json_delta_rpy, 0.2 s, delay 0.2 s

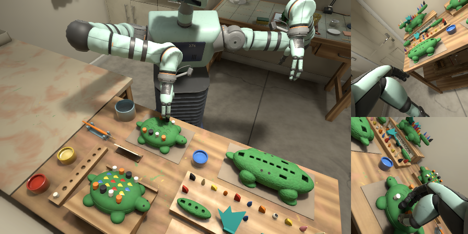R 494 -95 93, 1 0 -100, 97 -25 1, 26, tips 13 20 104, 20 59 105, 5 58 105. L 410 359 207, 0 0 -100, -100 0 0, 81, tips 13 10 103, 18 -89 104, 3 -90 105. Base. Camera 1004 -112 632, -67 6 -74, 7 100 2

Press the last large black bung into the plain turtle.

{"right": {"position": {"x": -0.3, "y": -1.1, "z": -6.3}, "rotation": {"roll": 0.1, "pitch": 0.1, "yaw": 0.0}, "grip": 0.32}, "left": {"position": {"x": -0.6, "y": 0.3, "z": 0.1}}}
